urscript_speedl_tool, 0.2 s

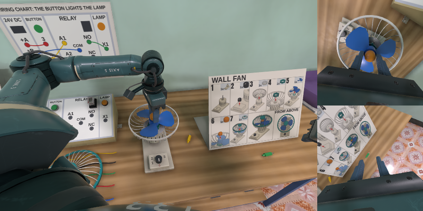R 418 324 223, 36 79 50, 82 0 -58, 36. L -19 393 392, 0 100 0, -35 0 94, 38. Base. Head 34 41. Camera 541, 0 66 75, 100 0 0

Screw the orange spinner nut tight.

speedl(in_tool([0.000, 0.000, 0.000, 0.00, 0.00, 0.00]), a=5) # right
rq_move(171) # right
speedl(in_tool([0.000, 0.000, 0.006, 0.00, 0.00, 0.00]), a=5) # left
rq_move(154) # left
set_base([0.000, 0.000, 0.00])
set_head([0.00, 0.00])
